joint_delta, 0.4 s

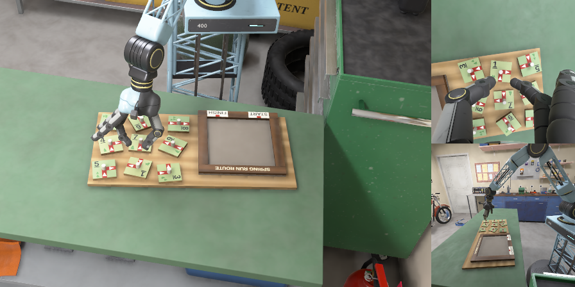R joints 10 34 -19 100 20 33 65, 747 -303 122, 25 -10 -96, -27 -96 3, 29, tips 0 -28 176, 30 117 164, 0 25 178, -30 118 163. Torso joints 549. Base. Camera 1871 -282 1320, -67 13 -73, 11 99 7

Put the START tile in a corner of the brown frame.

R500513503490503497502501t500499500i500505496m500500500r500506494 B500500500
